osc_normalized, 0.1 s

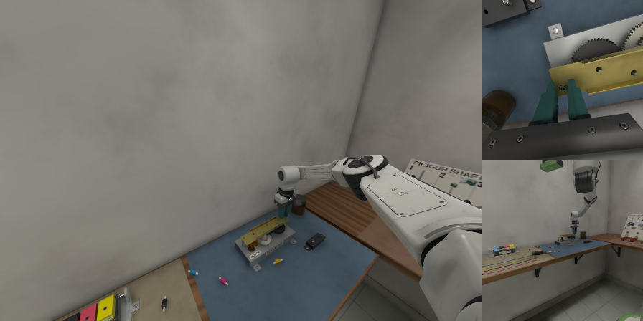R 669 -533 983, 0 -1 -100, 46 89 -1, 19. Base. Camera 493 117 1531, 51 -78 -37, -84 -55 0

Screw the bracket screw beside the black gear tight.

[0.000, 0.000, 0.000, 0.000, 0.000, 0.000, 0.52, 0.000, 0.000, 0.000]
